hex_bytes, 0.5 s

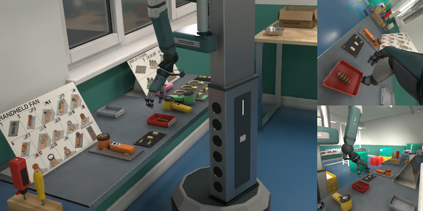R -68 823 2098, -13 99 10, -64 0 -77, 51, tips 15 14 124, 21 80 125, 4 79 125. Base. Camera 939, -2 37 93, 100 6 0

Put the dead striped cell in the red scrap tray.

7CD879758800800800799800800800800800800800800800800800800
